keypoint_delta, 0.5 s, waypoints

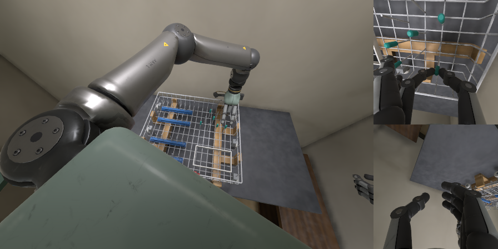R 614 466 62, -13 77 63, -91 16 -38, 25, tips 0 -22 145, 23 20 147, 0 21 146, -23 20 147. L 231 576 445, 1 99 -13, 19 12 97, 5, tips 0 14 145, 23 -87 141, 0 -8 146, -23 -80 144. Base. Camera 733, 0 85 53, 100 0 0

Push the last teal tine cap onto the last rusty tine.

R500500500t500500500i500501500m500500500r500500500 L500500500501501507498499492t500504500i500500499m500497500r500501501 B500500500
